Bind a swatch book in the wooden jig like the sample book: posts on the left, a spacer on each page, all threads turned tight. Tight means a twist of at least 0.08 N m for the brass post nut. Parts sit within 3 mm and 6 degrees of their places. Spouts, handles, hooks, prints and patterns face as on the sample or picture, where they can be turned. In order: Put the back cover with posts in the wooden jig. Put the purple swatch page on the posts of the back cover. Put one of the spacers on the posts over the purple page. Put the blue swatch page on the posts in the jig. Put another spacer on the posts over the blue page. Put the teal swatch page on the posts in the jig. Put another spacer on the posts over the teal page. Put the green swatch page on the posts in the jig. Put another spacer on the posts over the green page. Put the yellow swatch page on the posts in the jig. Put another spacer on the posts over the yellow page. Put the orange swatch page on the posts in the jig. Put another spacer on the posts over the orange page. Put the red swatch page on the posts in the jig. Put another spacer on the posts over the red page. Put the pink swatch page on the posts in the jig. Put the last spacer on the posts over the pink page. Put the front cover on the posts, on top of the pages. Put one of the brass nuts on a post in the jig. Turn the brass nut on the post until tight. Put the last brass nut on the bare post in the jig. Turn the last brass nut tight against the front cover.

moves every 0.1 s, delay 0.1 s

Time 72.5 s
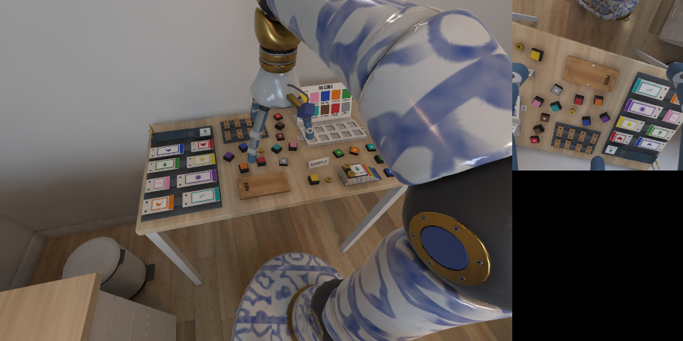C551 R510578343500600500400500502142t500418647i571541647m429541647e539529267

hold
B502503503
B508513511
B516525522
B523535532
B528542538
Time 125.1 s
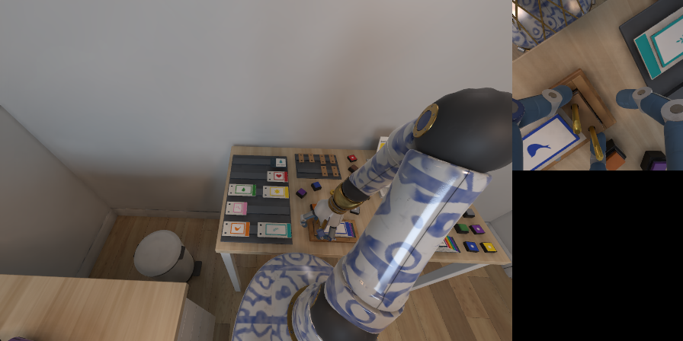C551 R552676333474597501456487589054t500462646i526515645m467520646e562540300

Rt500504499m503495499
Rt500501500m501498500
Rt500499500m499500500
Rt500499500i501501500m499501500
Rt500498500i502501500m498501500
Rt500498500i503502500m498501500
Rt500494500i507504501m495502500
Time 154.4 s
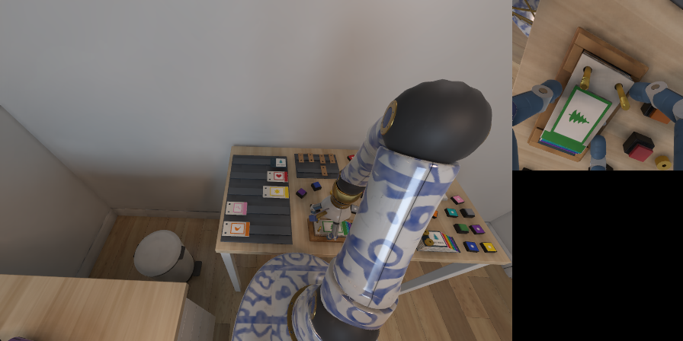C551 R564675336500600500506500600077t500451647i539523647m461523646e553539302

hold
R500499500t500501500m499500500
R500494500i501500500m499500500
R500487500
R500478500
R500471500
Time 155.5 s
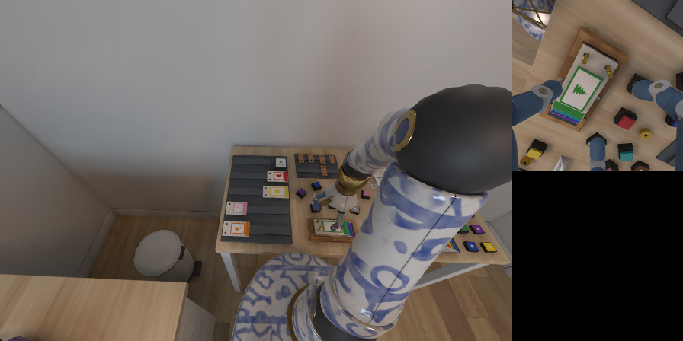C551 R563659340499600500503500600079t500452647i541524646m459524646e549534291

R493503543501491504500
R492505548502491504500
R491505550503490505500
R491505550503490505500
R492505550502490505500
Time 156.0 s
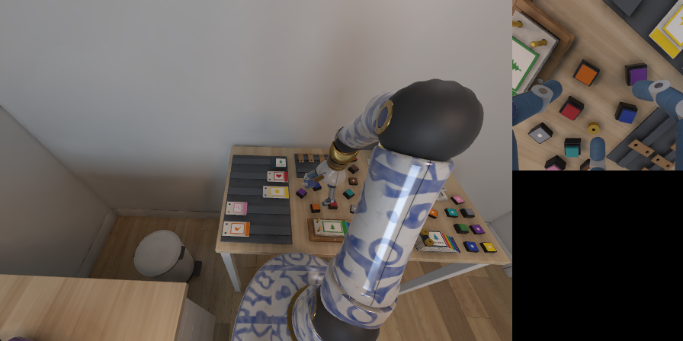C551 R558661365491600501486498599079t500452647i541524646m459524646e553543308

R491505551502490505500
R491505550503490505500
R491505551503489505500
R491505552503489505500
R491506551503490505500
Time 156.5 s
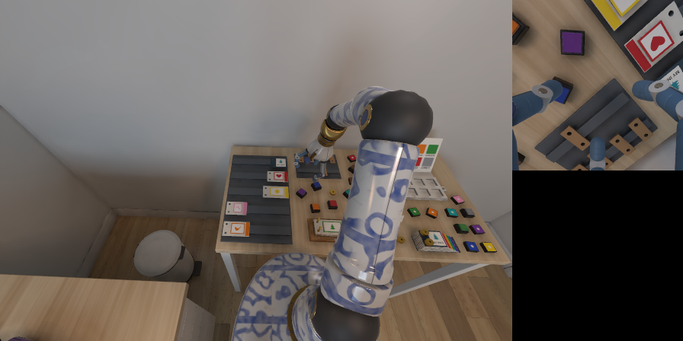C551 R553663390482598501469493595079t500452647i541524646m459524646e557555323

R491506547502491505500
R492507542502493504500
R494509534502495502500
R496510522
R498509512
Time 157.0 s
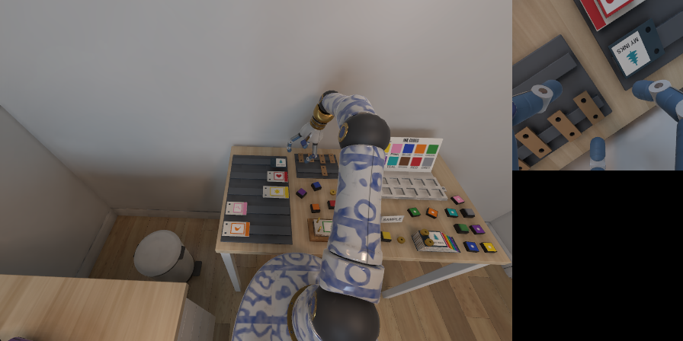C551 R548667415475597500455488588079t500452647i541524646m459524646e558581339

R500505505
R500502501501500500500
R500500500
hold
hold
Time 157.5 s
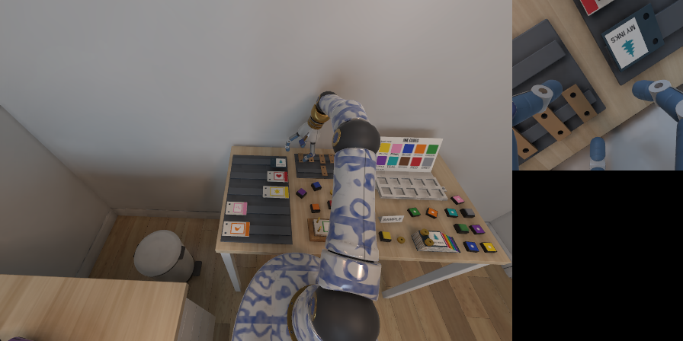C551 R548669418475597501455487588079t500452647i541524646m459524646e558583340

hold
R499506500t500501500i499500500
R499513500500501501500t500504500i495497500m505497500
R499515500t500502500i498499500m502499500
R500514500t500502500i498499500m502499500
R500511499t500506499i493496499m507496499
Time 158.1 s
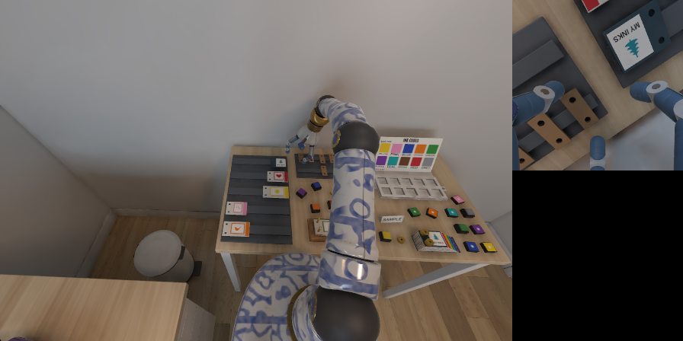C551 R547675418474596501456487589074t500454647i538522647m461522646e558586341

R500508500t500502500i498499500m502499500
R500504500i501500500m499500500
hold
hold
hold
